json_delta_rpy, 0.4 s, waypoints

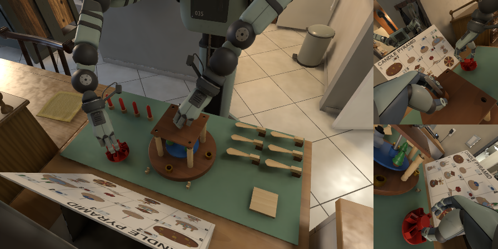R 665 -136 87, 4 4 -100, 71 70 5, 39, tips 13 14 105, 20 65 105, 5 65 105, -8 34 55. L 571 63 169, -4 -32 -95, -99 17 -2, 14, tips 13 -24 104, 20 -52 105, 6 -49 105, -8 -36 47. Base. Camera 968 244 646, -61 -25 -75, -36 93 -2

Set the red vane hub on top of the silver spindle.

{"right": {"position": {"x": 0.0, "y": 0.0, "z": -0.1}, "thumb": {"thumb_x": -0.4, "thumb_y": 0.6, "thumb_z": -0.1}, "index": {"index_x": 0.0, "index_y": -0.3, "index_z": 0.0}, "middle": {"middle_x": -0.1, "middle_y": -0.4, "middle_z": -0.1}, "ring": {"ring_x": 0.0, "ring_y": -0.1, "ring_z": 0.0}}, "left": {"position": {"x": 0.3, "y": 0.2, "z": -9.0}, "grip": 0.01, "thumb": {"thumb_x": 1.1, "thumb_y": -10.2, "thumb_z": -2.5}, "index": {"index_x": -1.6, "index_y": 5.5, "index_z": -1.6}, "middle": {"middle_x": -0.3, "middle_y": 5.5, "middle_z": -2.8}, "ring": {"ring_x": 0.0, "ring_y": 0.0, "ring_z": -0.1}}, "base": {"forward": 0.0, "left": -0.1, "turn_left": 0.0}}
